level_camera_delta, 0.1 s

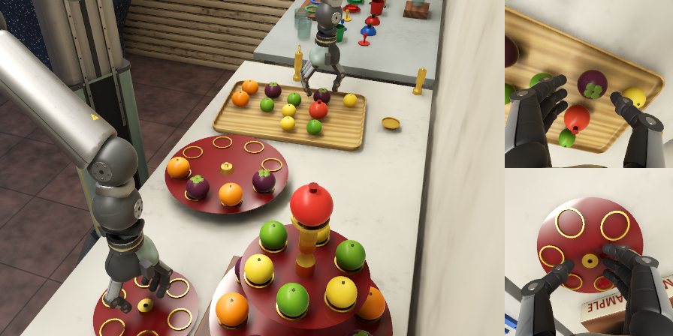R -214 739 530, 0 100 0, 67 0 75, 43, tips 0 -32 145, 23 29 146, 0 29 146, -23 29 146. L 215 720 1287, 0 100 -2, 100 0 6, 67, tips 0 43 145, 23 -42 147, 0 -41 146, -23 -41 146. Base. Camera 1585, 0 63 78, 100 0 0

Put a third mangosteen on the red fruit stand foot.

R500500500500500500499t500500500i500500500m500500500r500500500 L504518500500500500501t500499500i500501500m500501500r500501500 B500500500
